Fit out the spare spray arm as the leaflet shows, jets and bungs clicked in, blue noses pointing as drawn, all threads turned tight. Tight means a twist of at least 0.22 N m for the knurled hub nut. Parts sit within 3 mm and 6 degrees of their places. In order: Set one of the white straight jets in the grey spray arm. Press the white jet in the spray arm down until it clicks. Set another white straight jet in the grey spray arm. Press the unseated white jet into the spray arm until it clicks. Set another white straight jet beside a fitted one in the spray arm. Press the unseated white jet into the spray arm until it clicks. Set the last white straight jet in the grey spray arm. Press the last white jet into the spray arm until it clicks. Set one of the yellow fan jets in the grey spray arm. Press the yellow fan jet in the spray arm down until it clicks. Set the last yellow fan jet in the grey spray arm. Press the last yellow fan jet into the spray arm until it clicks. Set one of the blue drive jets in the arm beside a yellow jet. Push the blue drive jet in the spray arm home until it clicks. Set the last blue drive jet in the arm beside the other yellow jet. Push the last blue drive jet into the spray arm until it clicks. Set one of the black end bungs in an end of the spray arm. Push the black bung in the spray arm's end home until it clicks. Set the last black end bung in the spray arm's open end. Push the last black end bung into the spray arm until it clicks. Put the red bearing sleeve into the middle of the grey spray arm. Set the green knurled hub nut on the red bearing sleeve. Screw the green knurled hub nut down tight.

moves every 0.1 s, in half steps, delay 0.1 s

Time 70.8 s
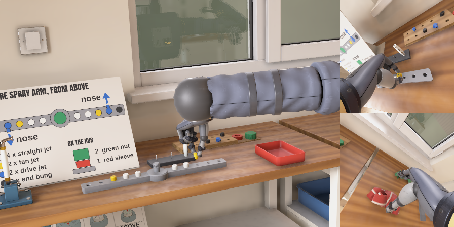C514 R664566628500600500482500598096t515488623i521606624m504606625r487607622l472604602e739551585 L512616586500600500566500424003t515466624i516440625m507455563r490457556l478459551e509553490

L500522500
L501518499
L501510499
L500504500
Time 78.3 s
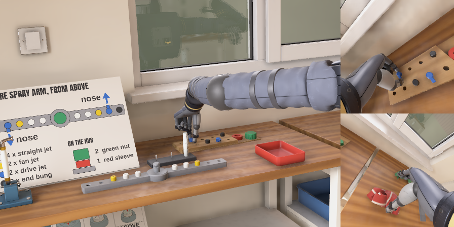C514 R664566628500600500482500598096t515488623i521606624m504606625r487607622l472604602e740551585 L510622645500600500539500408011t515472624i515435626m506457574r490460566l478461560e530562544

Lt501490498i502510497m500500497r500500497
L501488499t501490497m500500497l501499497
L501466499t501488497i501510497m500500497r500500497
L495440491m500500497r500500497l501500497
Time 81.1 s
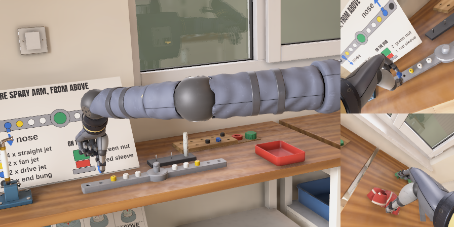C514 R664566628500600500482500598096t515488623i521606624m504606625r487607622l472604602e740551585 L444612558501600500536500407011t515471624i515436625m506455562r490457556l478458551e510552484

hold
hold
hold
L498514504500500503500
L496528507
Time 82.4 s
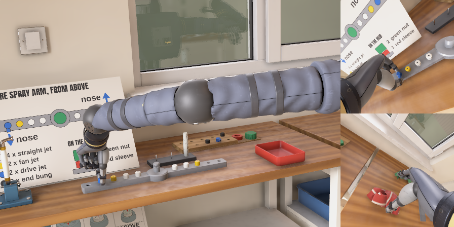C514 R664566628500600500482500598096t515488623i521606624m504606625r487607622l472604602e740551585 L443621559500600500537500407011t515471624i515436625m506455562r490457556l478458551e509554488

L501502501500496500500t500492498i501508498
Lt500497499i500503499
Lt500501500i500499500
L500502500t500502500i500498500
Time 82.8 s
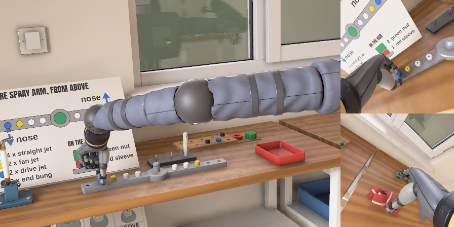C514 R664566628500600500482500598096t515488623i521606624m504606625r487607622l472604602e740551585 L444621560500600500539500408011t515472624i515436625m506455562r490457556l478458551e509554487

Lt500503500i500497500
hold
hold
Li500498500
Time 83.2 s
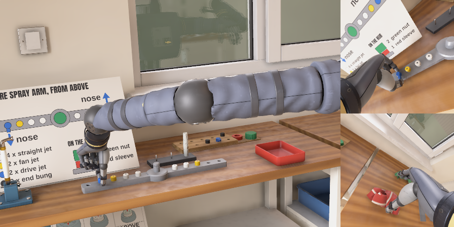C514 R664566628500600500482500598096t515488623i521606624m504606625r487607622l472604602e740551585 L444621560500600500539500408016t515475624i515433625m506455563r490457556l478458551e509554487

L500498500t501500500
L500490500m500501503r500501502l500501501
L500480500t500501500i500499500m500501506r500504504l501503503
L502480496m500500506r500501505l500501504
L503484492m500500504r500501503l500501503
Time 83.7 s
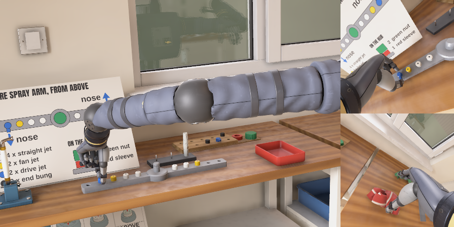C514 R664566628500600500482500598096t515488623i521606624m504606625r487607622l472604602e740551585 L444619560500600500539500408017t515475624i515431625m506456566r490458558l478460552e509554487

L503490492m500500502r500499504l500499504
Lm500500502l501501504
Lm500500502r500499503l501501504
Lm500500502r500500502
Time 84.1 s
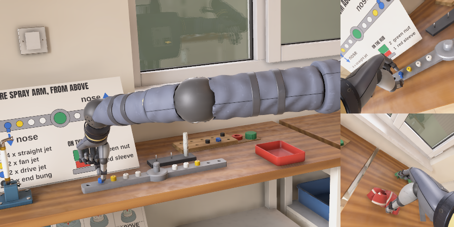C514 R664566628500600500482500598096t515488623i521606624m504606625r487607622l472604602e740551585 L444617558500600500539500408018t515476624i515431625m506456570r490459563l478460557e510553484

Lm500500502
Lm500500502r500501501
L500500500m500500502r500501501
L498506504500496500500
L497514506500490500500m500500501
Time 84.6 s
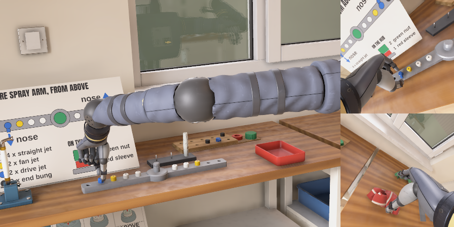C514 R664566628500600500482500598096t515488623i521606624m504606625r487607622l472604602e740551585 L444617558500600500539500408018t515476624i515431625m506456573r490459565l479461560e510553484

L497518506500492500500m500500501
L498518504500496500500
L500512500
hold
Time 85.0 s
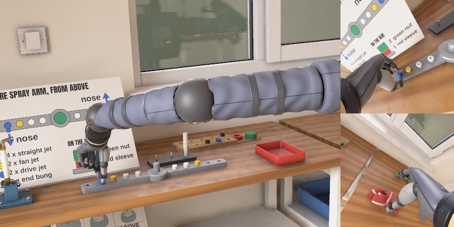C514 R664566628500600500482500598096t515488623i521606624m504606625r487607622l472604602e740551585 L443621560500600500544500410018t515476624i515431625m507456574r490459566l479461560e509554486

hold
Lt500497500i500502500
Lt500496500i500503500
hold
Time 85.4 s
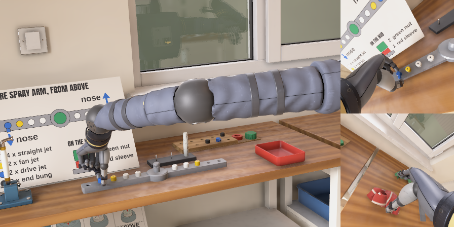C514 R664566628500600500482500598096t515488623i521606624m504606625r487607622l472604602e740551585 L444621559500600500544500410016t515475624i515431625m507456574r490459566l479461560e509554486

Lt500497500i500503500
Lt500497500i500503500
Lt500500501i500503500
Lt500499500i500501500
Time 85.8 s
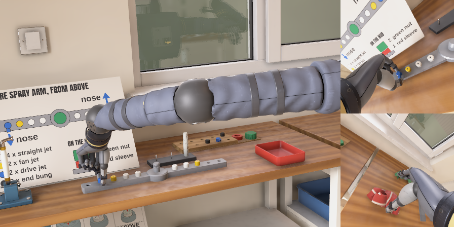C514 R664566628500600500482500598096t515488623i521606624m504606625r487607622l472604602e740551585 L444621559500600500544500410012t515472624i515434625m507456574r490459566l479461560e509554486

Lt500495499i500504499m500500499r500500499l500500499
Lt501490497i501508498m500500497r500500497l501500497
hold
Lt501490498i502509498m500500497r500500497l501499497
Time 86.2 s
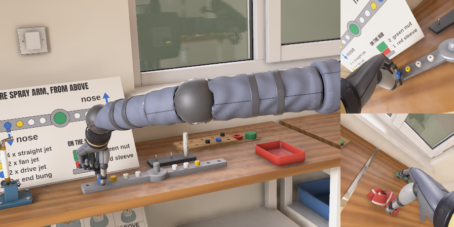C514 R664566628500600500482500598096t515488623i521606624m504606625r487607622l472604602e740551585 L443621559500600500544500410010t515470624i515435625m507456572r490459564l479461558e509554486

L501500501500506500500i501510498m500500497r500500497l501500497
L501500501500510500500t501493498i501507498r500500498l500500499
L500500500500508500500t500498499i500502499m500500501r500500501l500500501
L500500500t500501500i500499500l500500502
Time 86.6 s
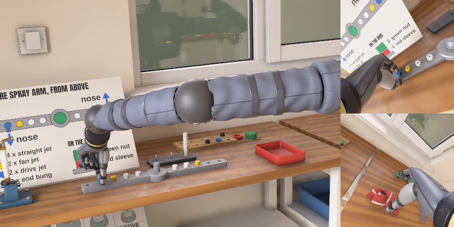C514 R664566628500600500482500598096t515488623i521606624m504606625r487607622l472604602e740551585 L444621559500600500540500408010t515471624i515435625m507456569r490460561l479461555e509554487

Lt500502500i500498500m500500502
Lt500503500i500497500r500500501
Lt500502500
Lt500502500m500500501r500500501
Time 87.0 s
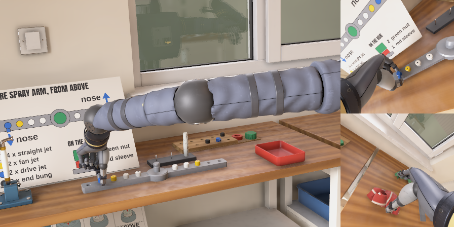C514 R664566628500600500482500598096t515488623i521606624m504606625r487607622l472604602e740551585 L444621559500600500539500408014t515473624i516432625m507456571r490460563l479461557e509554487

Lt500502500m500500502r500500502l500500502
L500498500i500499500
L500490500m499500502r500500502
L500482497l500500501
L502480493
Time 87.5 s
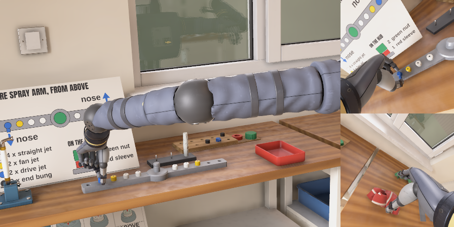C514 R664566628500600500482500598096t515488623i521606624m504606625r487607622l472604602e740551585 L443620560500600500539500408017t515475624i516430625m506456574r490460565l479461559e509554487

L503482492t500501500
L503490494
L501496499
hold
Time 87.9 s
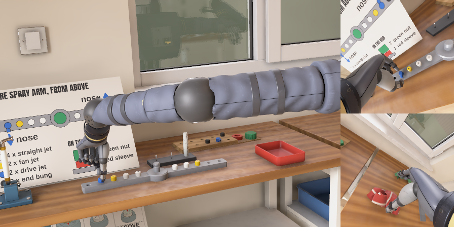C514 R664566628500600500482500598096t515488623i521606624m504606625r487607622l472604602e740551585 L444617558500600500539500408018t515476624i516430625m506456574r490460566l479461559e510553485

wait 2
L493498515
L485498531499500499500
L483502538
L484504535e503508558
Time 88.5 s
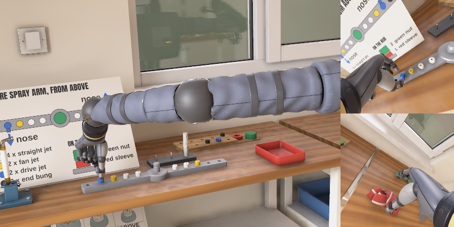C514 R664566628500600500482500598096t515488623i521606624m504606625r487607622l472604602e740551585 L442617561500600500539500408018t515476624i516430625m506456574r490460566l479461559e509554490

L490504521
L496504507
L499512499
L499518499
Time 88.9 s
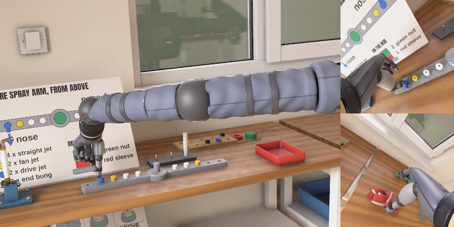C514 R664566628500600500482500598096t515488623i521606624m504606625r487607622l472604602e740551585 L440618566501600499539499408018t515476624i516430625m506456574r490460566l479461559e510556498

L497524500
L496534501
L493542501t500501501
L493546501
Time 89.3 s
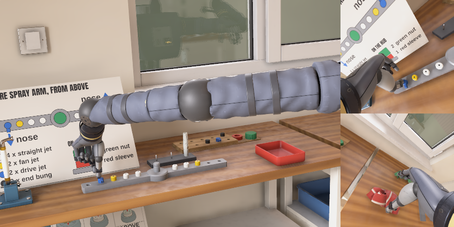C514 R665566628500600500482500598096t515488623i521606624m504606625r487607622l472604602e740551585 L440619566500600500540500408017t515475623i516430625m506456574r490460566l479461559e510557501

L494546503
L493546504t499502502
hold
hold
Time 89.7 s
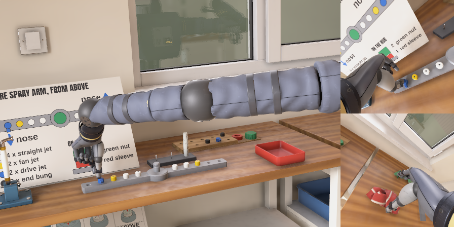C514 R665566627499600500482500598096t515488623i521606624m504606625r487607622l472604602e740551585 L439619566501600499540499408017t516475623i516430625m506456574r490460566l479461559e511558503

L494524503t498503502
L496498504
L497458506t498503502
L508420509
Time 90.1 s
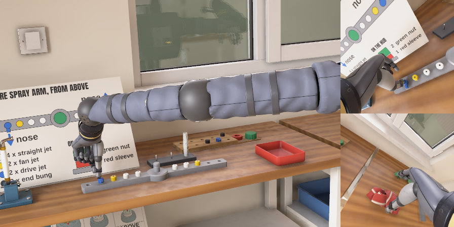C514 R664566628500600500482500598096t515488623i521606624m504606625r487607622l472604602e740551585 L439618566501600498539498408019t516477625i516430625m506456574r490460566l479461559e510557502

L537414531t500499499
L564438555t501498498
L573464571
L574476575
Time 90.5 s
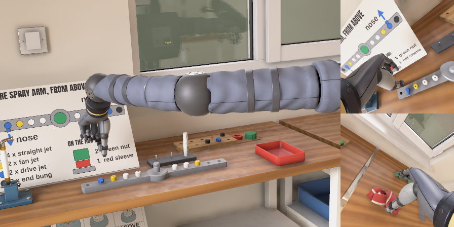C514 R664566628500600500482500598096t515488623i521606624m504606625r487607622l472604602e740551585 L446603573500600499539499408019t514477625i516430625m506456574r490460566l479461559e509552496

L577478573
L582478571
Re501500501 L582482571e504490527
L582488571e505490534
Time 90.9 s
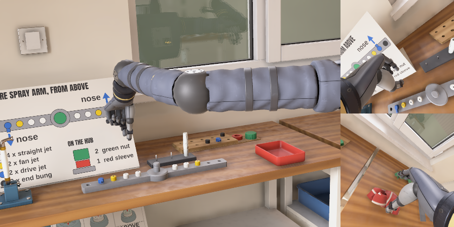C514 R664566628500600500482500598096t515488623i521606624m504606625r487607622l472604602e739551585 L463598590500600500539500408018t515476624i516430625m506456574r490460566l479461559e510551498

L582490571e507494540
L582492569e509494541
L583494570
L585494569
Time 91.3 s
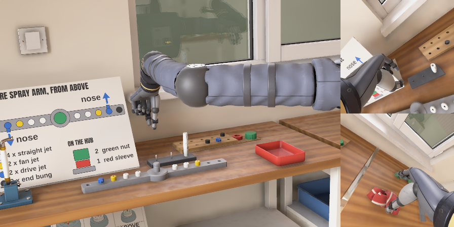C514 R664566628500600500482500598096t515488623i521606624m504606625r487607622l472604602e739551585 L481596605501600499539499408018t515476624i516430625m506456574r490460566l479461559e511549506

L586498567
L585502566
L586508564
Re499500501 L588510563e525494559
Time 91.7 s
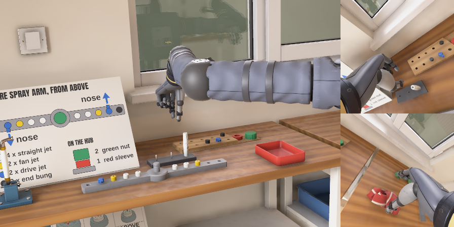C514 R664566628500600500482500598096t515488623i521606624m504606625r487607622l472604602e739551585 L500595621501600499539499408018t515476624i516430625m506456574r490460566l479461559e514548518

L590514560e528496559
L589518556501502501500e530502555
L584530550e531506553
L574536543
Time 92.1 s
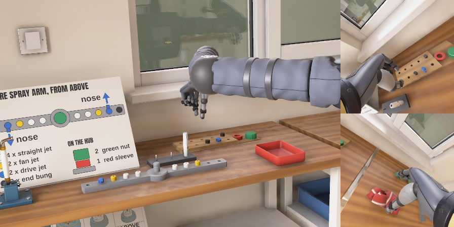C514 R664566628500600500482500598096t515488623i521606624m504606625r487607622l472604602e739551585 L519598634500600500538500408018t515476624i516430625m506456574r490460566l479461559e520548532

L557540531
L539542518
L520538506
L507532502
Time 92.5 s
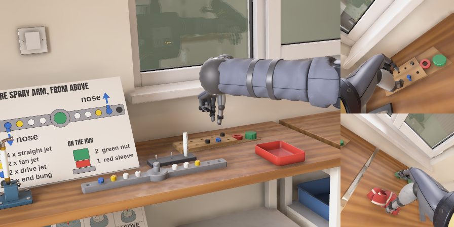C514 R664566628500600500482500598096t515488623i521606624m504606625r487607622l472604602e739551585 L532607642500600500538500408018t515476624i516430625m506456574r490460566l479461559e526551540

L500522500
L500514500
L500506500
hold
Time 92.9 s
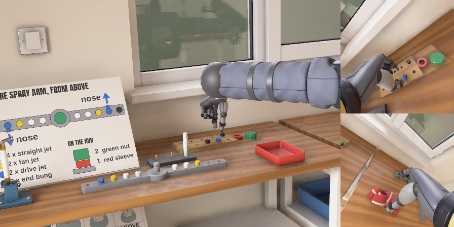C514 R664566628500600500482500598096t515488623i521606624m504606625r487607622l472604602e739551585 L533612642500600500538500408018t515476624i516430625m506456574r490460566l479461559e526554541

L499502499
hold
L500500500
hold
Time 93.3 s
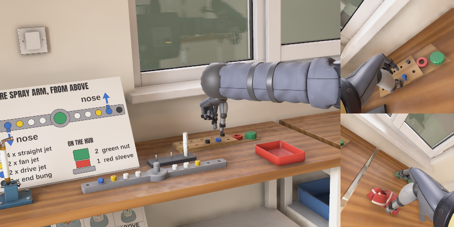C514 R664566628500600500482500598096t515488623i521606624m504606625r487607622l472604602e739551585 L533613642500600500538500408018t515476624i516430625m506456574r490460566l479461559e526554541

L501500499
L500512497
L500526497500498500500
L500532497
L501528499
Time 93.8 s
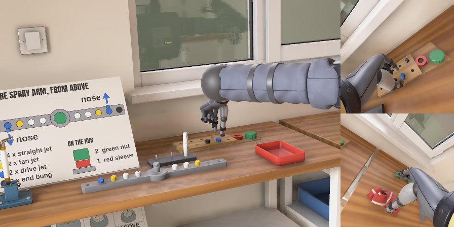C514 R664566628500600500482500598096t515488623i521606624m504606625r487607622l472604602e739551585 L533617641500600500539500408018t515476624i516430625m506456574r490460566l479461559e526555541

L501526499
L500520500
L500510500
hold
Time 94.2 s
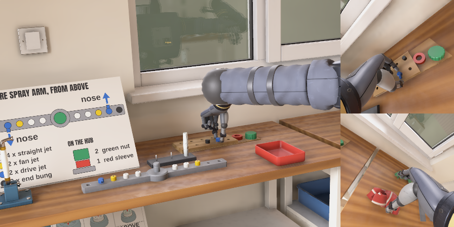C514 R664566628500600500482500598096t515488623i521606624m504606625r487607622l472604602e739551585 L533622641500600500539500408018t515476624i516430625m506456574r490460566l479461559e527558541

hold
Lt500497500i499503500
Lt500496500i499504500
hold
Lt500497500i500505500
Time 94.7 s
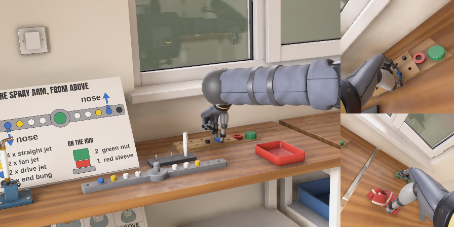C514 R664566628500600500482500598096t515488623i521606624m504606625r487607622l472604602e739551585 L533622641500600500539500408014t515473624i515433625m506456574r490460566l479461559e527558541

Lt500497500i500505500
Lt500499500i500501500
Lt500497499i501503499
Lt500493498i501508498m500500497r500500498l500499498
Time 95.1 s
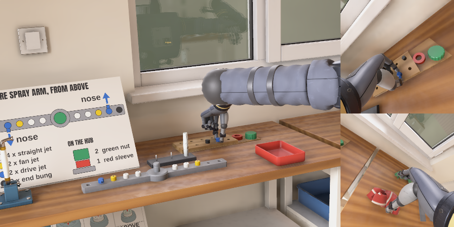C514 R664566628500600500482500598096t515488623i521606624m504606625r487607622l472604602e739551585 L533622641500600500539500408012t515472624i515434626m506456574r490460566l479461559e527558541

L500502500500498500500t501489497i502511497r500500497l501500497
L500500500500486500500i501510497m500500497l501499497e504492504
L501500499500472500500t501489498i501511497m500500497r500500497l501499498
L503500500500466500500m500500497r500500497l500500498
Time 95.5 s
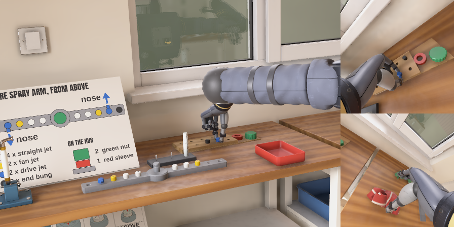C514 R664566628500600500482500598096t515488623i521606624m504606625r487607622l472604602e739551585 L533622641500600500546500411010t515471624i515436625m506456571r490460563l479460556e527557541

L501500501500466500500m500500497l500500498
L501500501500466500500t501493498i501507498m500500497r500500497l500500498
L501500501500466500500t501496499i501504499m500500497l500499498
L501500501500466500500r499499499
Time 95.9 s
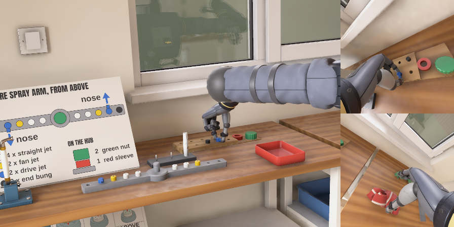C514 R664566628500600500482500598096t515488623i521606624m504606625r487607622l472604602e739551585 L533622641500600500567500426011t515472624i515436625m506456567r491460559l479460554e530557545

L501500501500466500500t501495499r499498500
L501500501499466501500m500500501l500500501
L500500500499466501500e526496525
L501500501500466500500
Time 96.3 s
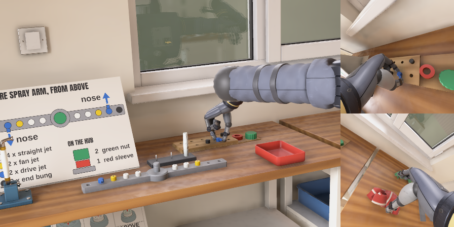C514 R664566628500600500482500598096t515488623i521606624m504606625r487607622l472604602e739551585 L534622642500600500584500446011t515472624i516436625m506456566r490458559l478459553e535558550

L501500501500466500500
L500500500500466500500
L500500500500466500500
L501500501500466500500
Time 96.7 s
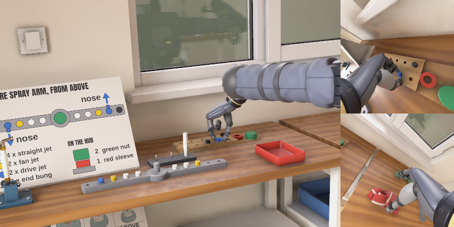C514 R664566628500600500482500598096t515488623i521606624m504606625r487607622l472604602e739551585 L533622642501600500595500470011t515472624i516435625m506456566r490458559l478459554e541558555

L501500501499468501500t500496499i500503499
L501500499499480501500t500499500i500501500
L501500499t500501500i500499500
Lt500502500i500498500
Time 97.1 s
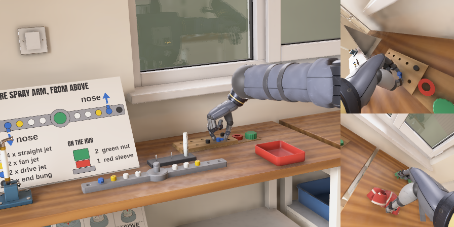C514 R664566628500600500482500598096t515488623i521606624m504606625r487607622l472604602e739551585 L534622642500600500599500488012t515472624i515435626m506456566r490458559l478459554e547559560

Lt500504500i500497500
Li500497500
Lm500500502r500500502l500500502
Lr500502503
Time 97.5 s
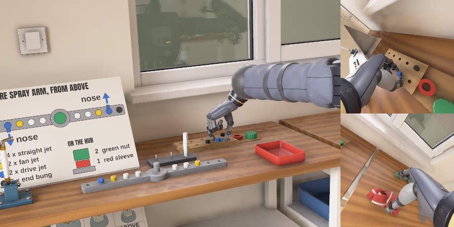C514 R664566628500600500482500598096t515488623i521606624m504606625r487607622l472604602e739551585 L534622642500600500599500488017t515476624i515431626m506456567r490458559l478459554e548559560

L500496500m500500502r500502504
L499478501m500500502r500502503l500500502
L499462501500504500500m500500502r500500502
L500470500500514500500m500500502r500500502l500500502
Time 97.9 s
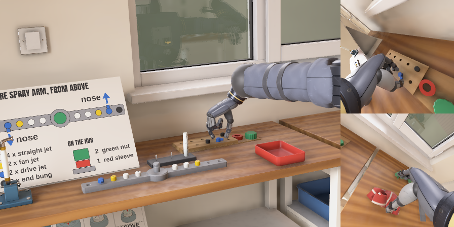C514 R664566628500600500482500598096t515488623i521606624m504606625r487607622l472604602e739551585 L534619642500600500599500487018t515476624i515431626m506456569r490460564l478459556e547558560

L499486499500524500500t500496500i500504500m500500505r500500502l501502503e472484482
L499498499500530500500i500504499m500500504
L500498500500532500500t500492498i500508498m500500501r500499499l501501499
L500498500501532499500t500499500i500501500m500500501r500499500l501500500
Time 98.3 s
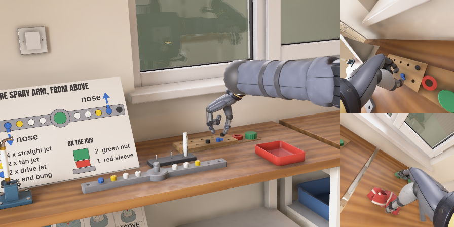C514 R664566628500600500482500598096t515488623i521606624m504606625r487607622l472604602e739551585 L533616642500600500595500469012t515473624i516434625m506456574r490460566l478461559e542555556

L500498500501530499500t500497500i500503500m500500499
L500498500500530500500t500502501i500498501m500500501r500500501l500500501
L500498500500530500500t500498500i500502500
L497498500500530500500t500502500i499498500
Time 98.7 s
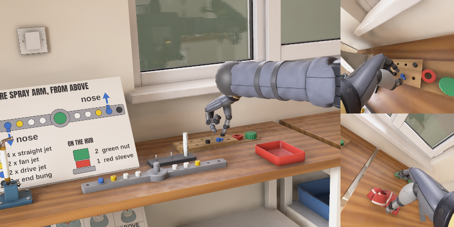C514 R664566628500600500482500598096t515488623i521606624m504606625r487607622l472604602e739551585 L534616642500600500585500448009t515471624i516436625m506457574r490460566l479461559e536555552

L497498500500530500500t500501500
L500498500500530500500
L500498500500530500500e482492481
L500498500501532499500
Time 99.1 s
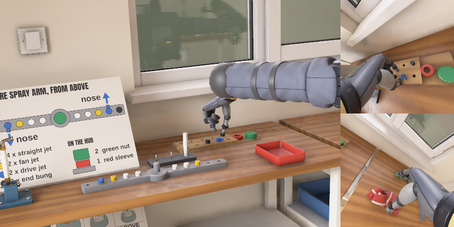C514 R664566628500600500482500598096t515488623i521606624m504606625r487607622l472604602e739551585 L533615642500600500571500430011t515471624i515435625m506456574r490460566l479461559e532555547

L500496500501532499500
L500498500500530500500
L499498499500530500500
L499498499500530500500
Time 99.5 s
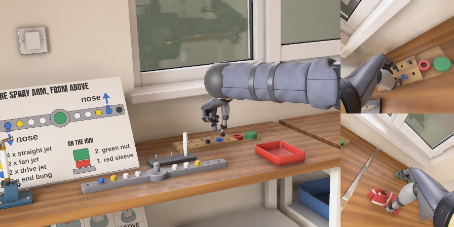C514 R664566628500600500482500598096t515488623i521606624m504606625r487607622l472604602e739551585 L533615642500600500552500415011t515471624i515435625m506456574r490460566l479461559e528554543

L500498500500530500500
L499498501500530500500
L499498501500530500500
L500498500499530499500
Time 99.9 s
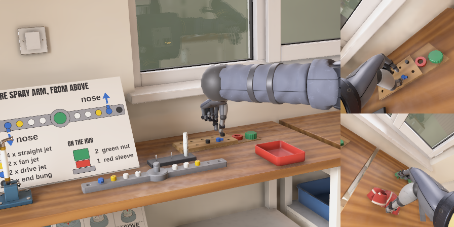C514 R664566628500600500482500598096t515488623i521606624m504606625r487607622l472604602e739551585 L533614642500600500531500405011t515471624i515435625m506456574r490460566l479461559e526555541

L499498499499530499500
L499498499501530499500
L499498499501532499500e497500497
L500498500500532500500
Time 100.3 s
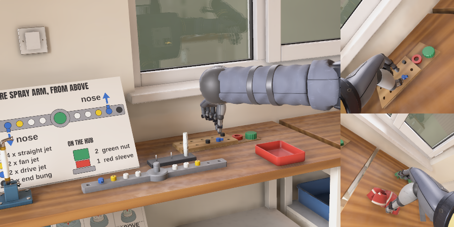C514 R664566628500600500482500598096t515488623i521606624m504606625r487607622l472604602e739551585 L533614642501600500509500400011t515471624i515435625m506456574r490460566l479461559e525556539

L501496501501530501500
L503498500500530500500
L500498500500532500500
L499500499500532500500
